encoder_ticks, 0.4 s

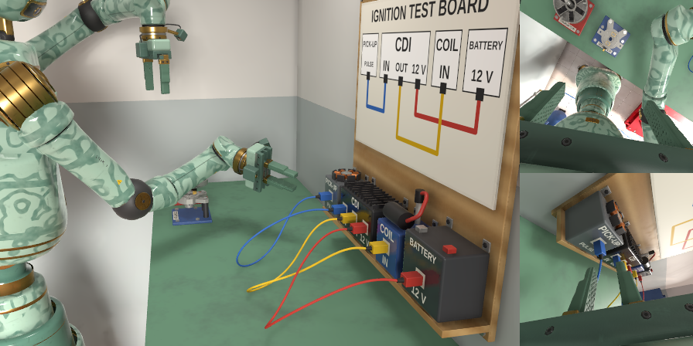R joints 42 -4 -17 73 -37 -103 27, 628 -307 963, 44 -87 -22, -10 -29 95, 28. L joints 132 12 -96 92 -92 110 -137, 412 -1 1177, 0 0 -100, 0 -100 0, 110. Torso joints 318. Base. Camera -9 -1230 1291, 49 83 -26, 86 -51 -1
2522,2004,1853,2880,1630,873,2352,28,3546,2179,952,3090,998,3298,487,110,318,0,0,2048

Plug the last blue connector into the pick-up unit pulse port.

2497,1922,1934,3086,1706,818,2299,28,3546,2179,952,3091,998,3297,488,110,318,0,0,2048
